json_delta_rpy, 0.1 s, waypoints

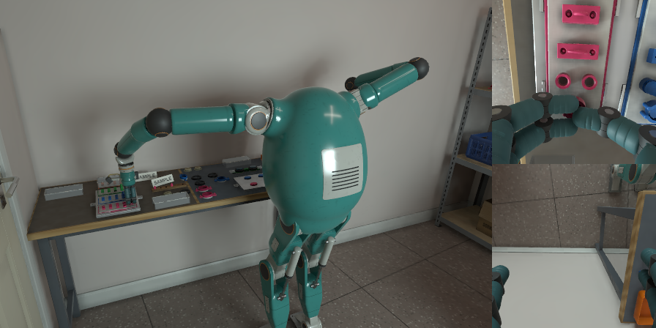R 251 -423 220, 0 -1 -100, 0 100 -1, 126, tips 0 -75 146, 12 74 147, -12 74 147. L 293 661 27, 1 -1 -100, 100 -6 1, 0, tips 0 7 128, 12 -4 130, -12 -4 130. Base. Camera -1058 795 722, 83 -41 -38, -44 -90 1

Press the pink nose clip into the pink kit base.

{"right": {"position": {"x": 0.8, "y": 0.7, "z": -0.2}, "rotation": {"roll": 0.5, "pitch": 0.0, "yaw": 0.0}, "index": {"index_x": 0.0, "index_y": -0.1, "index_z": 0.0}, "middle": {"middle_x": 0.0, "middle_y": -0.1, "middle_z": 0.0}}, "left": {"position": {"x": -1.5, "y": 0.0, "z": -12.0}, "rotation": {"roll": -0.1, "pitch": 0.2, "yaw": 0.0}, "thumb": {"thumb_x": 0.0, "thumb_y": -1.0, "thumb_z": 0.0}, "index": {"index_x": 0.0, "index_y": 2.0, "index_z": 0.0}, "middle": {"middle_x": 0.0, "middle_y": 1.0, "middle_z": 0.0}}, "base": {"forward": 0.3, "left": 0.9, "turn_left": 0.0}}
